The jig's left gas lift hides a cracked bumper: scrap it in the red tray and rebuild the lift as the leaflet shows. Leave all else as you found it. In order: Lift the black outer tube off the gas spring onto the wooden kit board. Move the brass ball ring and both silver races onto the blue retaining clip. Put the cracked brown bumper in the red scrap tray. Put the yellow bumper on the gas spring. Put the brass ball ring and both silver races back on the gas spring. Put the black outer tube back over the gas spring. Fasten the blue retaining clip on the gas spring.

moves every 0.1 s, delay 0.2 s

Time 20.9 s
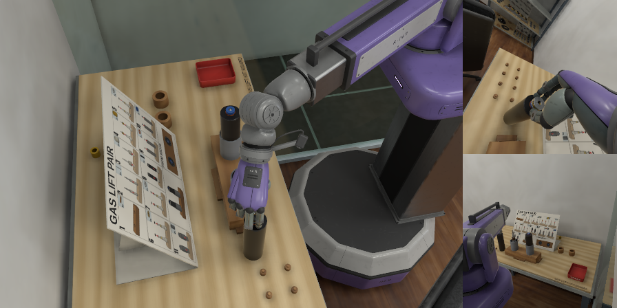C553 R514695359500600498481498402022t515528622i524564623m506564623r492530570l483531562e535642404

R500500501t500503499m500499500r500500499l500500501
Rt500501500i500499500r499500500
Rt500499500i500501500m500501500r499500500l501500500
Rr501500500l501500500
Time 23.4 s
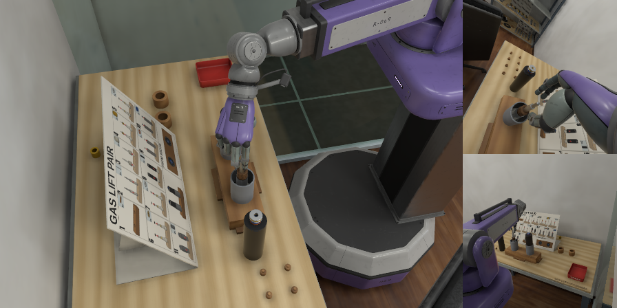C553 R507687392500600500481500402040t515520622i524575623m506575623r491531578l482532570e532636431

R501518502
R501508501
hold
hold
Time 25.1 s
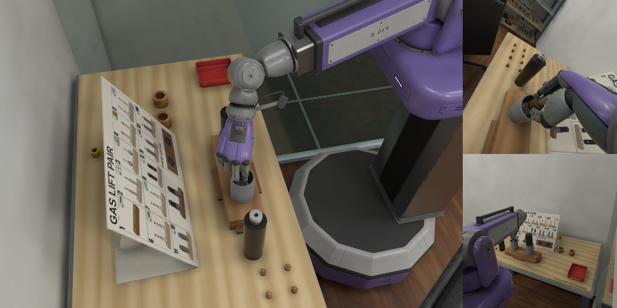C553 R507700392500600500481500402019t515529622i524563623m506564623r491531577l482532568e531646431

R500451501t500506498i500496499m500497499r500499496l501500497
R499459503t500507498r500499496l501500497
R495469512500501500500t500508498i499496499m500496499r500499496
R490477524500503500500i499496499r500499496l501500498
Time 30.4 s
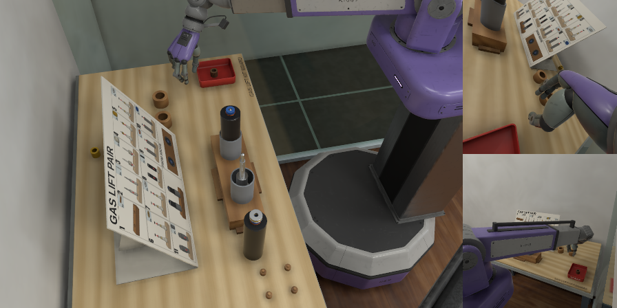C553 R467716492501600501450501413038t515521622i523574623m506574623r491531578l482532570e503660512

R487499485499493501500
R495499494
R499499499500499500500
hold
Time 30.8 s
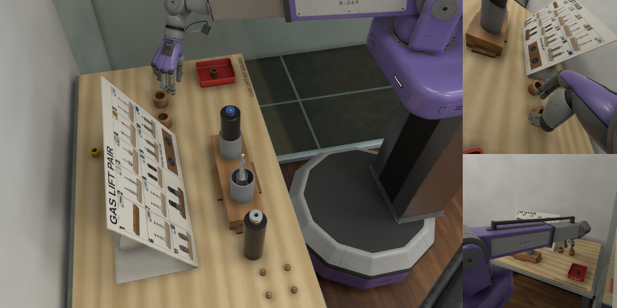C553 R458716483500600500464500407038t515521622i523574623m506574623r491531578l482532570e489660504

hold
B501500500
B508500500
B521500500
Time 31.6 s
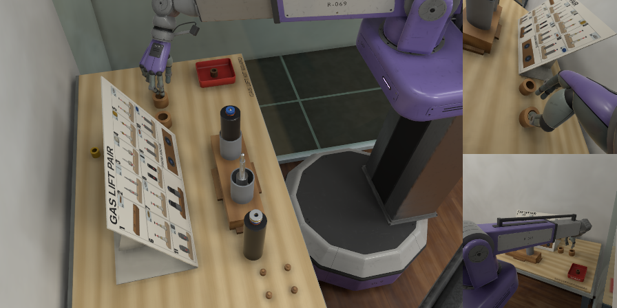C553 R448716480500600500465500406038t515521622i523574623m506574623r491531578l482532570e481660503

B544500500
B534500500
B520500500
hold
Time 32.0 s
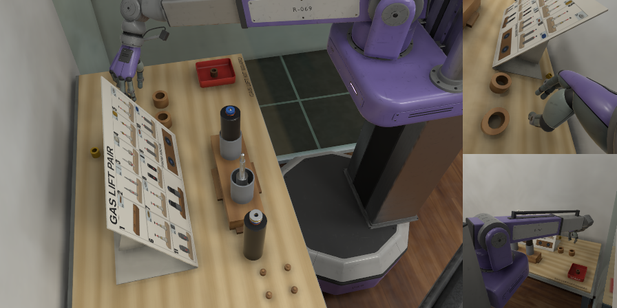C553 R428716476500600500465500406038t515521622i523574623m506574623r491531578l482532570e461660498

hold
hold
R499501500
hold
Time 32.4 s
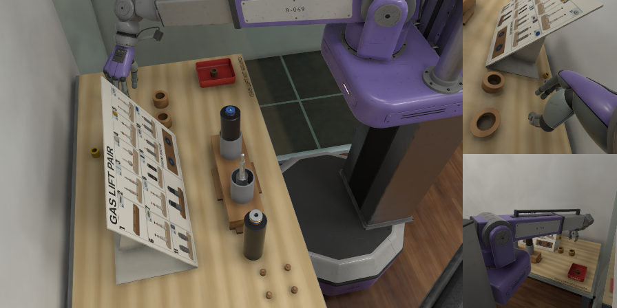C553 R426715476500600500465500406038t515521622i523574623m506574623r491531578l482532570e456660497

hold
hold
R496498496500499500500
R489496491500498500500
R479493482500496500500
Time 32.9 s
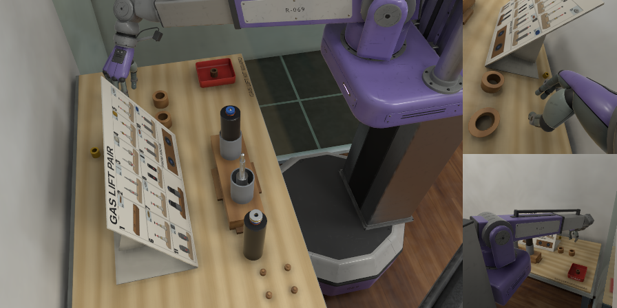C553 R426716476500600500465500406038t515521622i523574623m506574623r491531578l482532570e456660497

R470491474500494500500
R465491467500492500500
R466493463500491500500
R473494458499490501500
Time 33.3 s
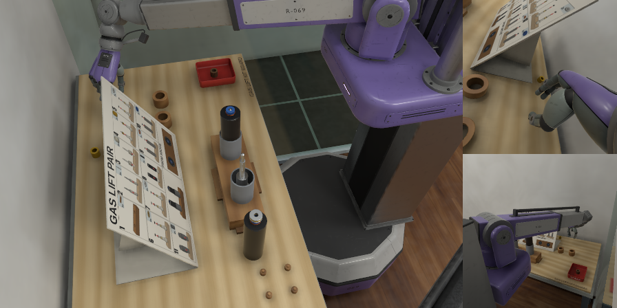C553 R416713467501600500471501404038t515521622i523574623m506574623r491531578l482532570e447659492

R481496453499489501500
R490504451499488501500
R495514452500488501500
R497522459500491500500
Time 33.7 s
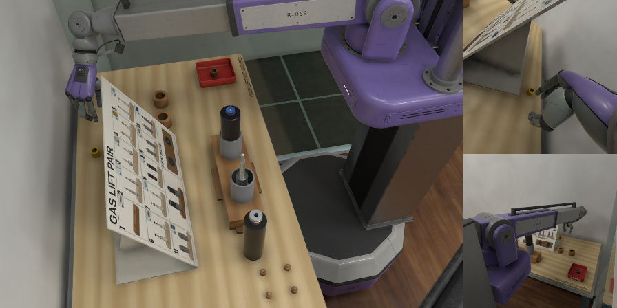C553 R406712450500600500485500401038t515521622i523574623m506574623r491531578l482532570e432657479

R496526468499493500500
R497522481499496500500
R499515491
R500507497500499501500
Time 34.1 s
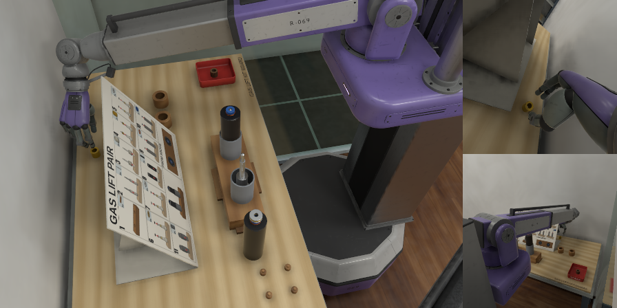C553 R404721435501600500498500400038t515521622i523574623m506574623r491531578l482532570e426664464

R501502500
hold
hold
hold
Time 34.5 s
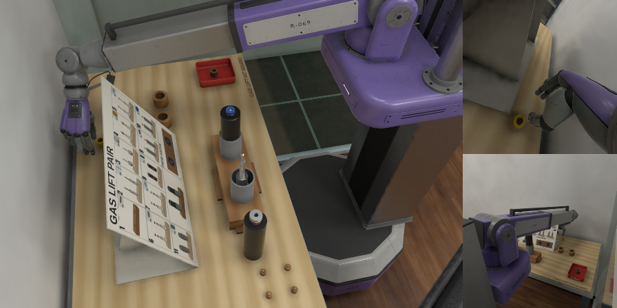C553 R404724433500600500499500400038t515521622i523574623m506574623r491531578l482532570e425668462

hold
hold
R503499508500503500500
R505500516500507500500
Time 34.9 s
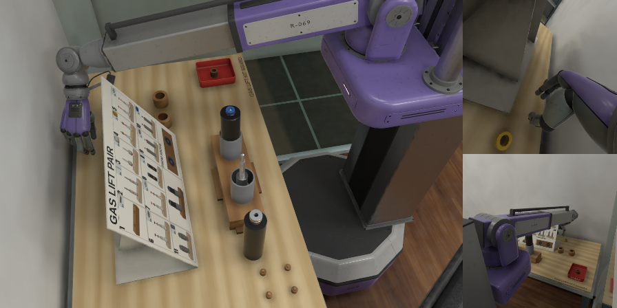C553 R404724433500600500499500400038t515521622i523574623m506574623r491531578l482532570e425668462

R508501525500511500500
R509505529500513500500
R507513523500510500500
R504521512500505500500
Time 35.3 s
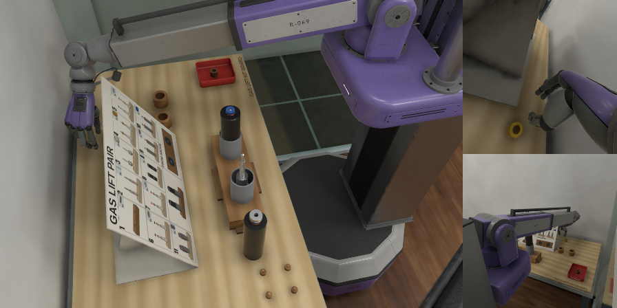C553 R406725440500600500488500401038t515521622i523574623m506574623r491531578l482532570e429668467

R501520504
R501514501
R501508501
hold
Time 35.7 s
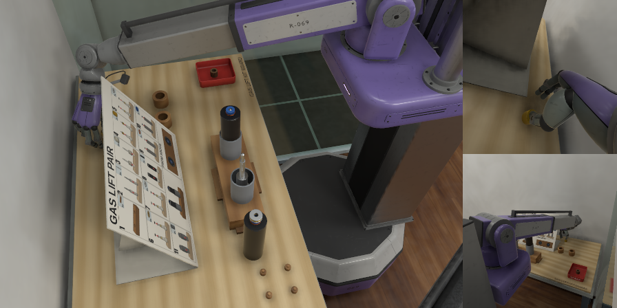C553 R407731445500600500481500402036t515523621i523574623m506574623r491531578l482532570e433674472

Rt500497502
Rt501496502
hold
Rt501495503
Rt501494503
R500505500
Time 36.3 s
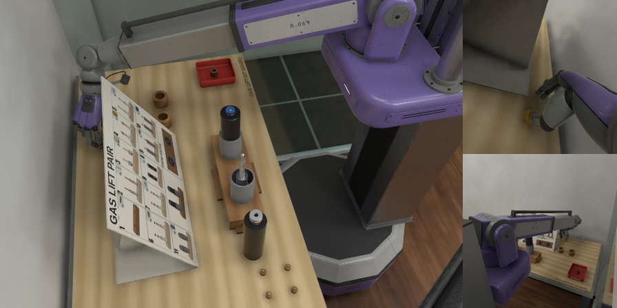C553 R407731445500600502481502402036t514524621i523574623m506574623r491531578l482532570e433674471

R500502500t501493502
R500499501
R500495501
R500490501t501493501
R501487501
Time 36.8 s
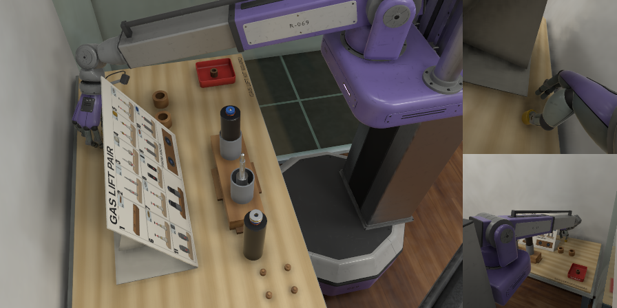C553 R407731445500600501482501402037t515522622i523574623m506574623r491531578l482532570e433674471

R501488501t500498500
R501493500t500501500
Rt500502499
Rt499503499
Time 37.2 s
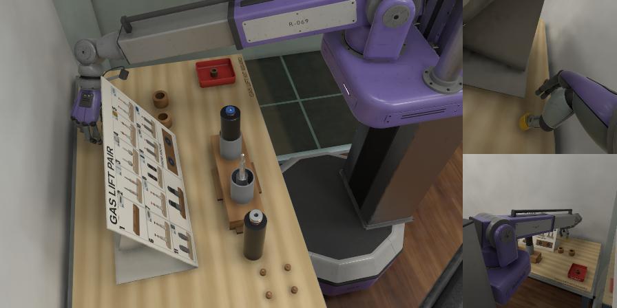C553 R407727445500600500482500402043t516516623i523574623m506574623r491531578l482532570e433671472

Rt499503499
Rt499503499
hold
Rt500502499
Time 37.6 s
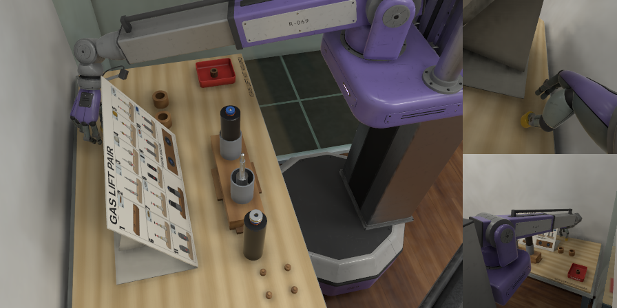C553 R407727445500600500482500402041t515519623i523574623m506574623r491531578l482532570e433670472

hold
Rt500501500
hold
hold
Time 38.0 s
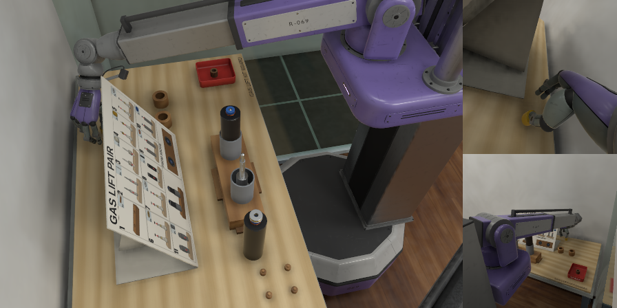C553 R407727445500600500482500402038t515521621i523574623m506574623r491531578l482532570e433670472

R501498500
hold
hold
hold
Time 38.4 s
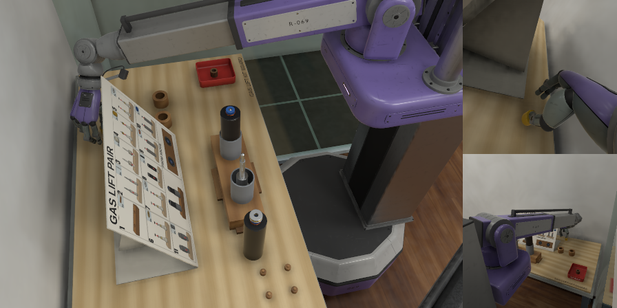C553 R407727445500600500482500402038t515522622i523574623m506574623r491531578l482532570e433670472

R501505500
R501510500
R501511500
R501508501
R500505501500501501500t499499500
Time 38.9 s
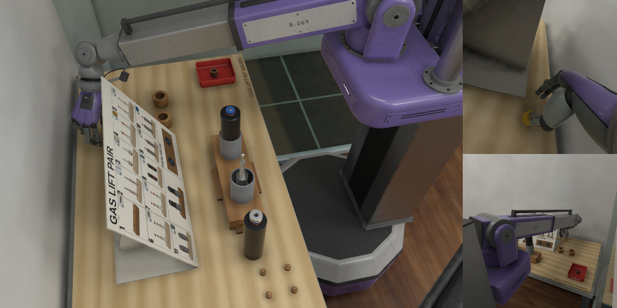C553 R407729444500600500482500402038t515522622i523574623m506574623r491531578l482532570e433672472

R500503500
R501502500
hold
R500502501499500500500t500499501
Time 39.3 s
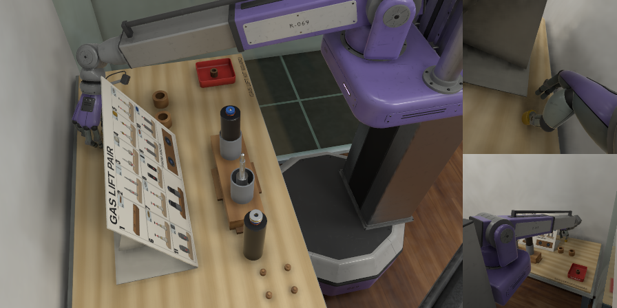C553 R407731445500600500481500402038t515521621i523574623m506574623r491531578l482532570e433674472

hold
hold
R501501501497500501500
R501500501494500501500
R501500502491500502500t501498501
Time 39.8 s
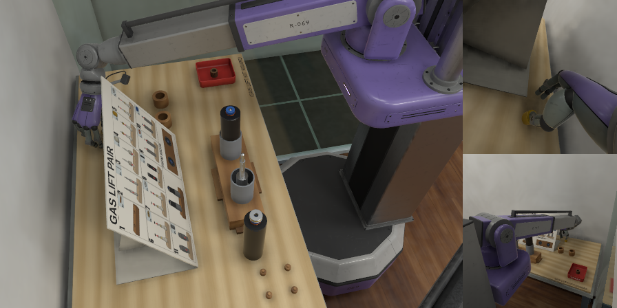C553 R407731445500600500481500402038t515522622i523574623m506574623r491531578l482532570e433674472

R501499502490500502500
R501499502489500502500
R501499503489500502500
R501499503489500502500
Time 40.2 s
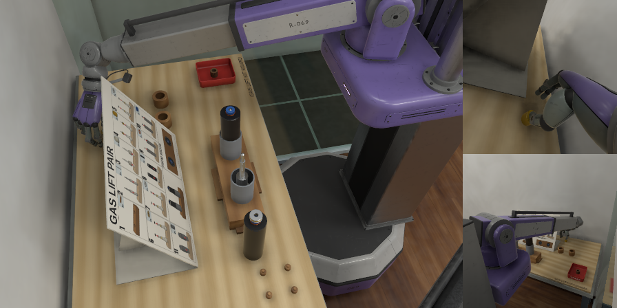C553 R407730445498600492481492402038t515522622i523574623m506574623r491531578l482532570e434676476

R501498503489500502500
R501498502489499502500
R501497503489500502500
R501497503490500502500t501499500
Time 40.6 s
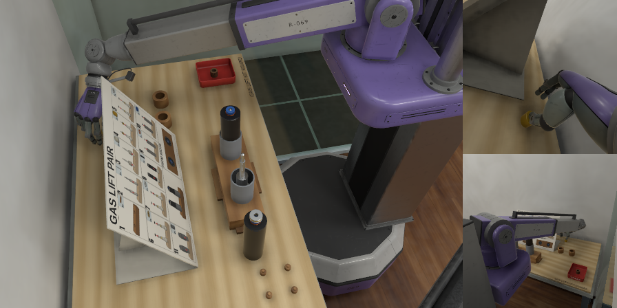C553 R407729445495597477481477405038t515521622i523574623m506574623r491531578l482532570e435679482

R502496502490500502500
R502495502491500502500
R501493502493500502500t500501500
R501491501496500501500
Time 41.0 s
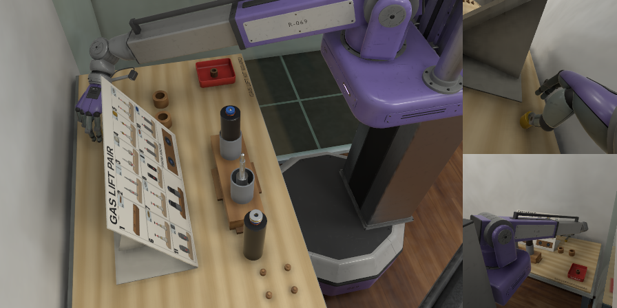C553 R407727446493593465482464408040t515520623i523574623m506574623r491531578l482532570e436683486

R501490500t500501499
Rt500501499
hold
hold
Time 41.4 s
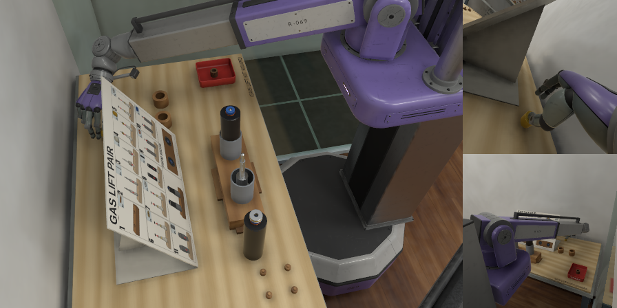C553 R407725446492591459483458411039t516520622i523574623m506574623r491531578l482532570e436683489

R503499504500501499500t499500500
R506500510501502497500
R512501518503505494500
R516502524504507492500
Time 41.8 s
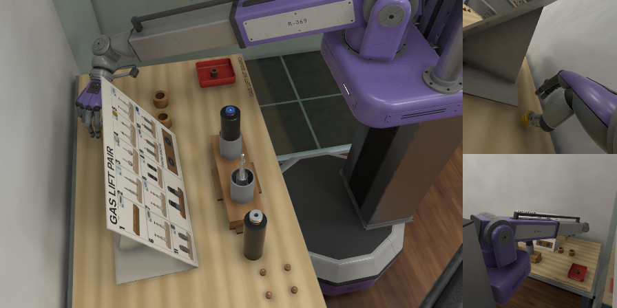C553 R408724446492591459482458411038t516521622i523574623m506574623r491531578l482532570e437682489

R519502529505508490500
R519502530505508490500
R520503531505508490500
R520503531506508490500
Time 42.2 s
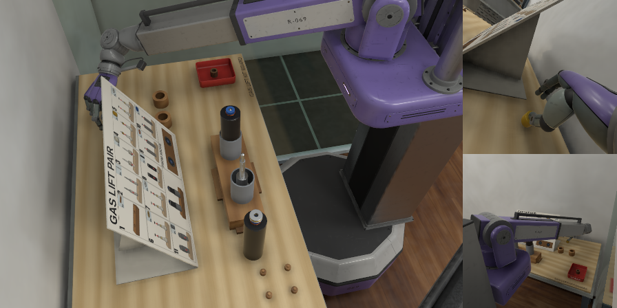C553 R412725454497593463473463411038t515521622i523574623m506574623r491531578l482532570e442681495

R519503530506508489500
R519503530506508489500
R519503530505508490500
R518503528505507491500
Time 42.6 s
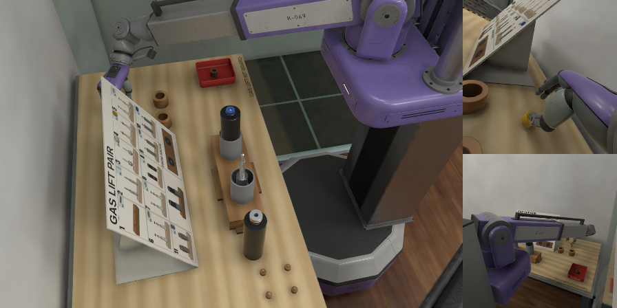C553 R421727468507595470457476413038t515521622i523574623m506574623r491531578l482532570e449679502

R514502522504506492500t500501501
R509501515503504495500
R505500507
R502499502501500499500
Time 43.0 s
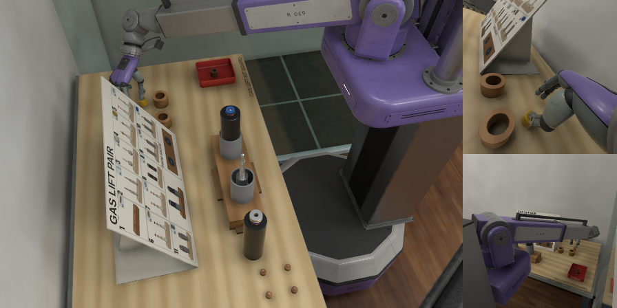C553 R428728479517595475445488417038t515521622i523574623m506574623r491531578l482532570e454677509

hold
R500499500500500500500
Rt500499500
Rt500499499
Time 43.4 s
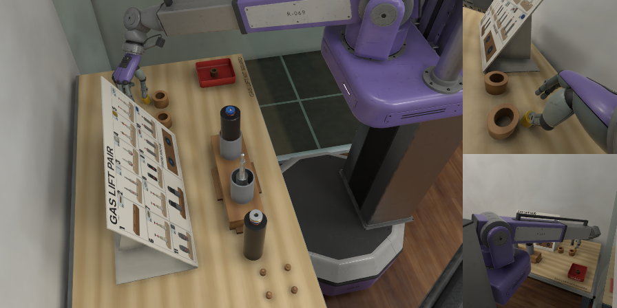C553 R429728480519595476444490418037t515522623i523574623m506574623r491531578l482532570e455677510

hold
R502499500
R504500500
R505500500
R505500500t501500500
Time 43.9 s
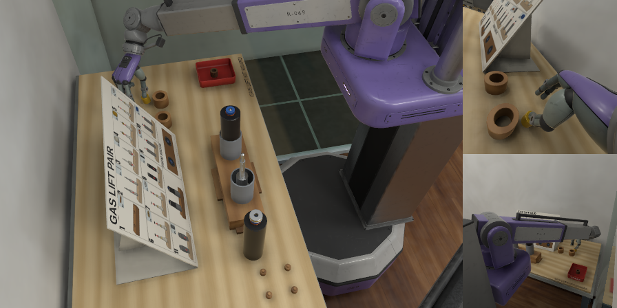C553 R429728480519595476444490418038t515521622i523574623m506574623r491531578l482532570e455677510

R504500499
R504500499
R503499500
R503497500
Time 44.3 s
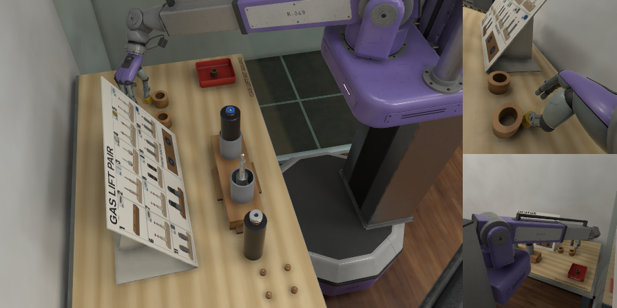C553 R431729480518595476444490418038t515521622i523574623m506574623r491531578l482532570e457677510

R503496500
R503496500
R502496500
R501494500t499500500
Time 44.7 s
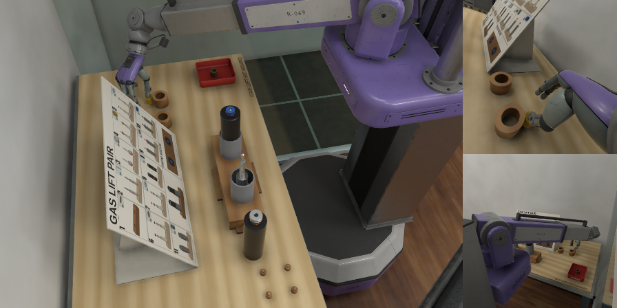C553 R432728480518595476444490418038t515521622i523574623m506574623r491531578l482532570e458676510

R501492500
R501489500
R501490500
hold
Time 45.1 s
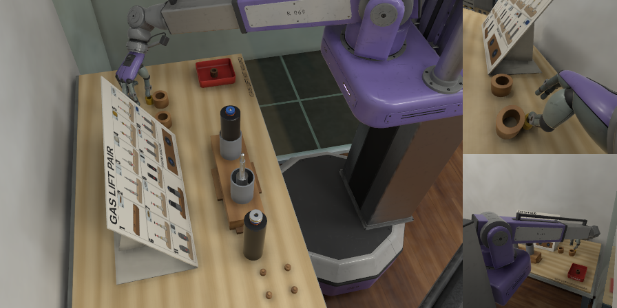C553 R432726480519595476444490418038t515521622i523574623m506574623r491531578l482532570e458675510

hold
hold
R502500502502498502500
R503499503504495504500
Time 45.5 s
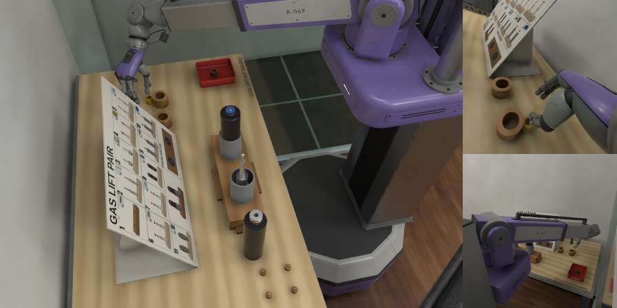C553 R432724480519595476444490418038t515521622i523574623m506574623r491531578l482532570e459673510

R505499505507492507500
R506500505509490509500
R507500506510489510500
R507500506510489509500
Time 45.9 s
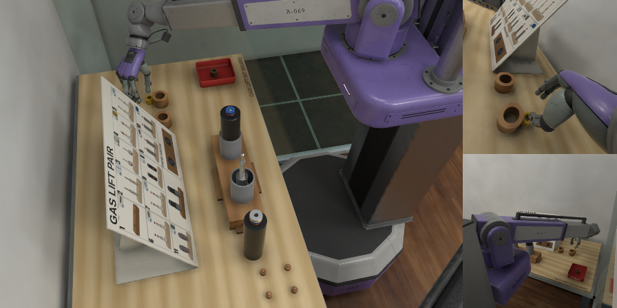C553 R433724482513598483451492413038t515521622i523574623m506574623r491531578l482532570e459671509

R507503505509490508500
R506507504507492507500
R504514503504495505500
R502519501
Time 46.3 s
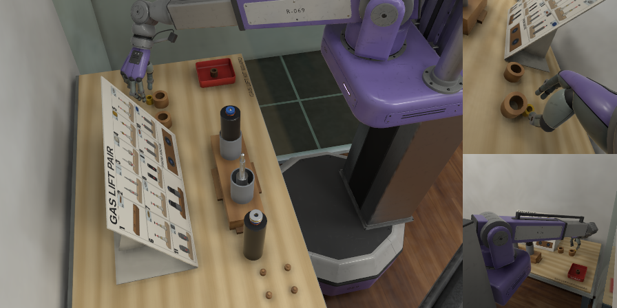C553 R435725485503600497465498406038t515521622i523574623m506574623r491531578l482532570e463669506

R500518500
R500512500
hold
R501501500
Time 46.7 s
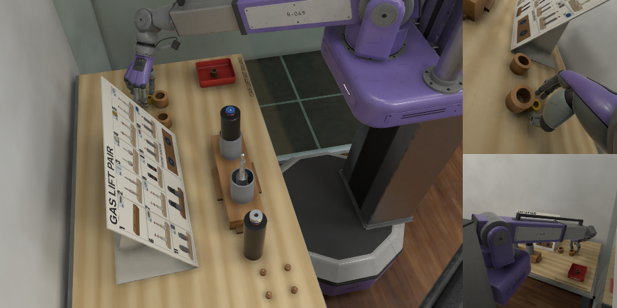C553 R436732485500600500467499405038t515521622i523574623m506574623r491531578l482532570e464674506

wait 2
Rt500503500i500494500m500496500
Rt500506500i500491500m500493500
Rt500509501i500490500m500490500
Rt500511501i500493500m500495500
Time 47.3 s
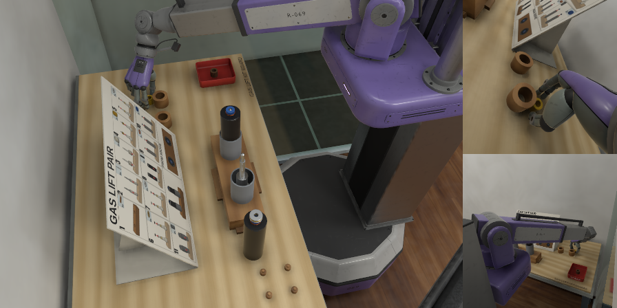C553 R436733485500600500467499405037t515521622i523573623m506574623r491531578l482532570e464675506

Rt500504500i500495499m500495500
Rm500499499
Rt501504498i499494499m500497499r500500498l501500499
R500498500t502508497m500497499r500499496l501499496
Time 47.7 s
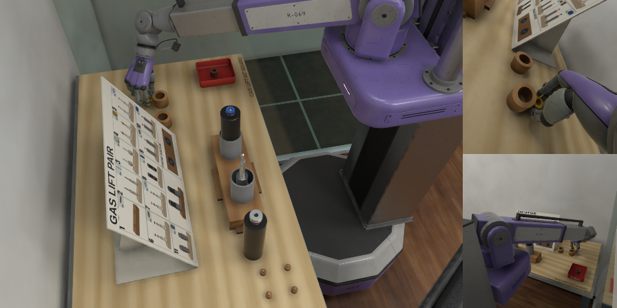C553 R436733485500600500467499405020t514530623i524565623m506565623r491531578l482532570e464675506

R500491500m500497499l502499496
R501481499i500494499m500497499r500499496l501499496
R503465494500499500500r500499496l501499496
R506452488r500499496l501499496
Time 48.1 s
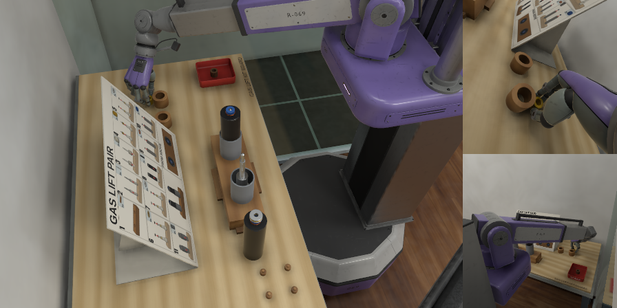C553 R436732485500600500467499405018t515530622i523564623m506563622r491530576l483531567e464674506

R510449477500498500500t501508498r500499496
R514453467500497500500r500499496l501500497
R518460458500497500500r500499496
R521466454500497500500
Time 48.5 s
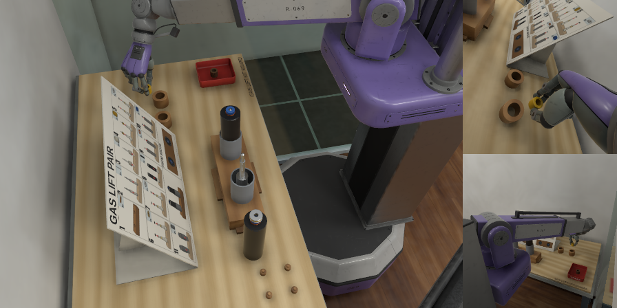C553 R438716480499600500469500405018t515529622i524563623m506562622r491529572l483530562e467660501

R523471451499497499500t502508498r500500496l500501499
R524474449
R524476448499498500500
R525478448499498500500
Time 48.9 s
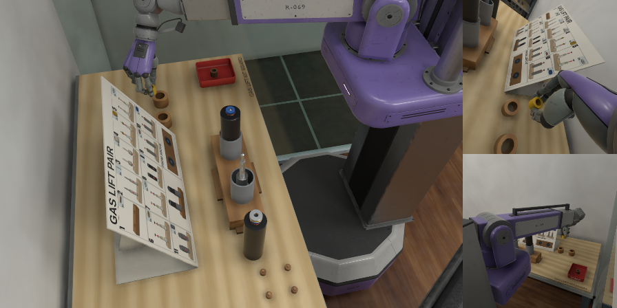C553 R444703465499600501472500404018t514529622i524563623m506562622r492528569l484530560e474648486

R524479447499498500500
R522480446499498500500
R519482446499498500500
R517482445499498500500
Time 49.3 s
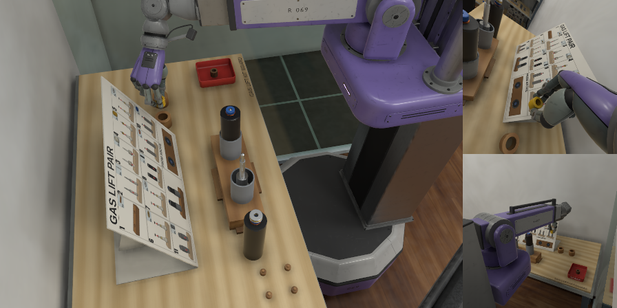C553 R455692442500600500475500403018t515529622i524563623m506562622r492529567l483531559e484640469

R516482444499498499500
R517482445499498500500
R518482445499498500500
R519482446499498500500
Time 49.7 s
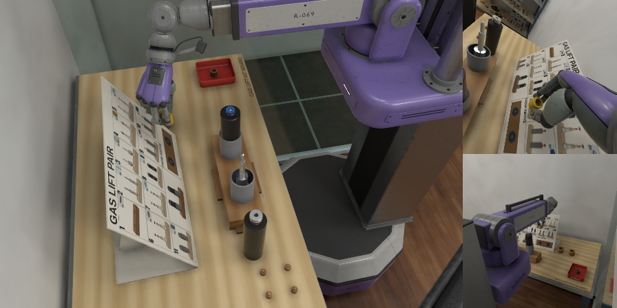C553 R462686423500600500478500403018t515529622i524563623m506562622r492529567l483531559e490634451

R519482446
R518483449499499500500
R514486460
R510490473
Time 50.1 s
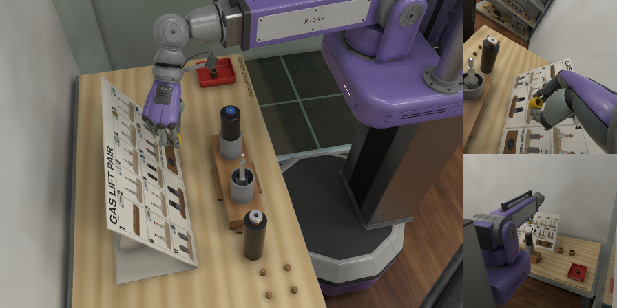C553 R470679398500600501480501402018t515529622i525563623m506562622r492529567l483531559e496629434

R505495488t503508498i498494499r500501497
hold
hold
hold
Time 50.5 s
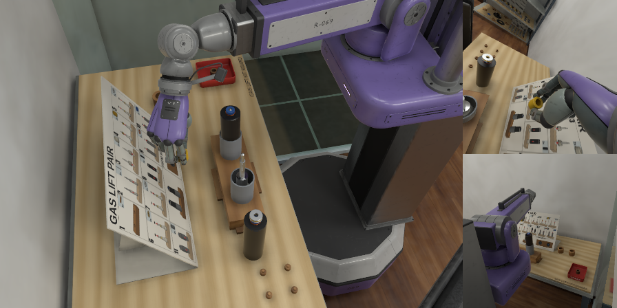C553 R475674385500600500481500402018t515529622i524563623m506562622r492529567l483531558e499625424

R500499501
hold
hold
R500499502
hold
